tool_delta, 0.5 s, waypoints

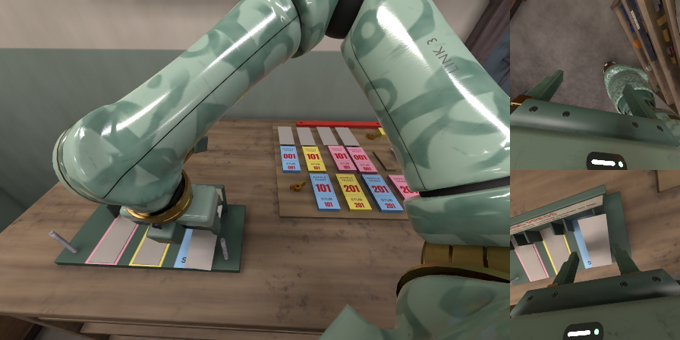R -104 299 190, 3 96 29, 100 0 -9, 62. L -435 327 -176, 0 100 0, 80 0 60, 110. Base. Head -37 41. Camera 384, 0 66 75, 100 0 0

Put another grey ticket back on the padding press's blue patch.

R502505504500514502500 L500500500 B500500500
